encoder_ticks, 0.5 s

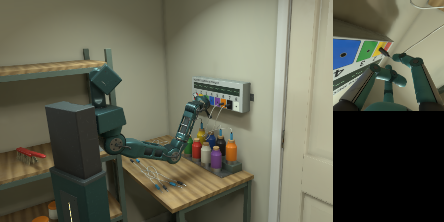R joints 22 59 94 25 -67 -103, 727 -74 381, 76 65 -3, -65 76 -1, 29, tips 0 29 106, 17 10 153, -17 10 153. Torso joints 477. Base. Camera -727 -948 755, 77 59 -25, 60 -80 -5
2297,2724,3122,2331,1287,881,29,0,29,106,17,10,153,-17,10,153,477,0,0,2048

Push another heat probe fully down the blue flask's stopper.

2309,2694,3249,2331,1196,919,29,0,29,107,17,10,153,-17,10,153,477,0,0,2048
